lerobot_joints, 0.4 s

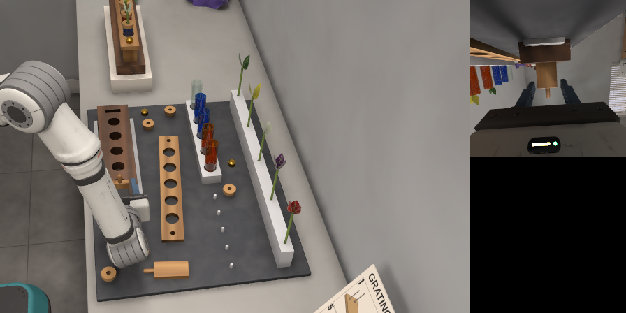R joints 30 56 104 57 87 15, 504 -39 94, -1 97 -24, -100 -2 -3, 52. Torso joints 562. Base. Camera 481 -999 1154, 21 68 -70, 98 -20 9
{"j1.pos": 29.8, "j2.pos": 56.3, "j3.pos": 103.9, "j4.pos": 56.9, "j5.pos": 86.6, "j6.pos": 15.4, "grip.pos": 47, "t1.pos": 562.4, "forward.pos": 0.0, "left.pos": 0.0, "turn_left.pos": 0.0}

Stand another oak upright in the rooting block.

{"j1.pos": 27.8, "j2.pos": 47.8, "j3.pos": 106.5, "j4.pos": 51.2, "j5.pos": 78.8, "j6.pos": 9.8, "grip.pos": 50, "t1.pos": 562.3, "forward.pos": 0.0, "left.pos": 0.0, "turn_left.pos": 0.0}
